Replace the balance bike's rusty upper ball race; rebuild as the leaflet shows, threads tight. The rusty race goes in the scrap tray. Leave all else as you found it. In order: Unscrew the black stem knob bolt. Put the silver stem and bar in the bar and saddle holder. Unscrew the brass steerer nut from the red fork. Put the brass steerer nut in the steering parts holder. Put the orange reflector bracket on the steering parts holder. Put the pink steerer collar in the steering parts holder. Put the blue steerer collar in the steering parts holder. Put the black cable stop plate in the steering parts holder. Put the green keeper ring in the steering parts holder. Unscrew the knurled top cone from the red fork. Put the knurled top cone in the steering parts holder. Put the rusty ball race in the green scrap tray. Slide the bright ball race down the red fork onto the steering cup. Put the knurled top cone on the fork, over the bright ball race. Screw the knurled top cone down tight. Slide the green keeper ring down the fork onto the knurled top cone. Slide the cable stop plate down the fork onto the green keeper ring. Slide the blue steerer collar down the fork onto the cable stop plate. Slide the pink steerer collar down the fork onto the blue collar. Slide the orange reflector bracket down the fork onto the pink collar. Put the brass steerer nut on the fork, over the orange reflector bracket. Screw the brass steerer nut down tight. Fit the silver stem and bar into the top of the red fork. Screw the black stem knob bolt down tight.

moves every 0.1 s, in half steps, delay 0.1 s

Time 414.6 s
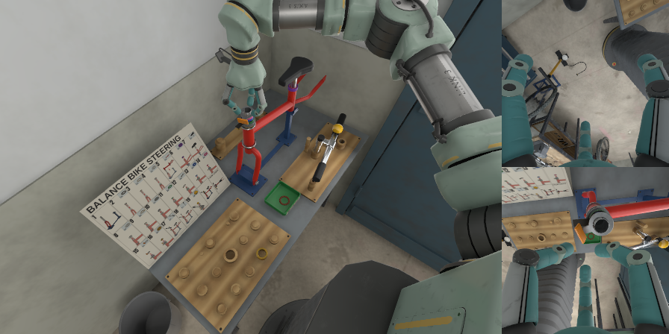C555 R493619374500600500596499528035t500472646i521512645m479512645e561555358 L423574206500600500556500583142t500582647i571459647m429459647e443539142

R517548373498496500500
R518562381
R517574387498496500500e491530505
R514586397498496500500e480542505
R513596405e474548503
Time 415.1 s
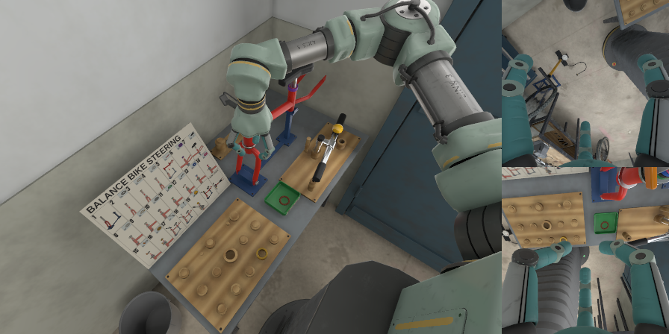C555 R496631348500600501595500530044t500470647i526515647m474515647e565560360 L423574206500600500556500583142t500582647i571459647m429459647e443539143

R513606414498496500500
R512612424
R513616430
R511616434500498500500
R511618434500496500500
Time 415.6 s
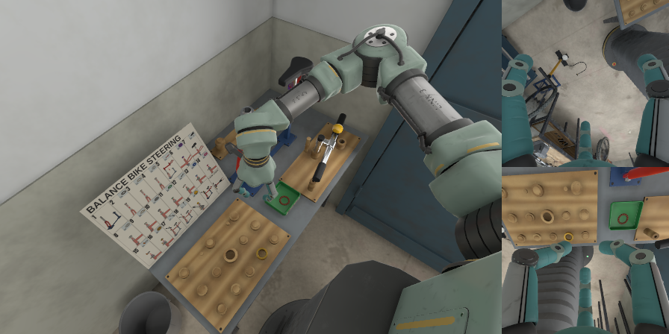C555 R498653332500600500595500532044t500470647i526515647m474515647e559572360 L422574206500600500556500583142t500582647i571459647m429459647e443539142

R509618434
R511618434
R511618434500496502500
R512616436
R512616436500496502500
